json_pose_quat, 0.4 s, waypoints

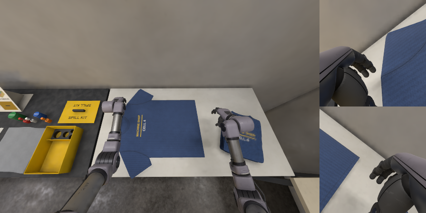R 486 -388 185, 0 0 -100, 100 0 0, 73, tips 15 2 125, 24 91 126, 5 91 125, -15 91 122, -38 93 108. L 627 303 94, 0 0 -100, -100 -1 0, 73, tips 15 -2 125, 24 -91 126, 5 -91 125, -15 -91 122, -38 -93 108. Base. Head 0 63. Camera 223 0 885, 45 0 -89, 0 -100 0
{"right": {"position": [0.486, -0.388, 0.185], "rotation": [0.002, -0.707, -0.707, -0.001], "gripper": 0.073, "thumb": [0.015, 0.002, 0.125], "index": [0.024, 0.091, 0.126], "middle": [0.005, 0.091, 0.125], "ring": [-0.015, 0.091, 0.122], "little": [-0.038, 0.093, 0.108]}, "left": {"position": [0.627, 0.303, 0.094], "rotation": [0.001, 0.710, -0.704, -0.001], "gripper": 0.073, "thumb": [0.015, -0.002, 0.125], "index": [0.024, -0.091, 0.126], "middle": [0.005, -0.091, 0.125], "ring": [-0.015, -0.091, 0.122], "little": [-0.038, -0.093, 0.108]}, "base": [0.000, 0.000, 0.000], "head": [0.002, 1.101]}

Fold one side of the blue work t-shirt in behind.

{"right": {"position": [0.536, -0.362, 0.161], "rotation": [0.000, -0.707, -0.707, 0.000], "gripper": 0.063, "thumb": [0.015, 0.008, 0.125], "index": [0.024, 0.085, 0.126], "middle": [0.005, 0.085, 0.125], "ring": [-0.014, 0.085, 0.122], "little": [-0.036, 0.085, 0.109]}, "left": {"position": [0.627, 0.302, 0.081], "gripper": 0.063, "thumb": [0.015, -0.008, 0.125], "index": [0.024, -0.085, 0.126], "middle": [0.005, -0.085, 0.125], "ring": [-0.014, -0.085, 0.122], "little": [-0.036, -0.085, 0.109]}}
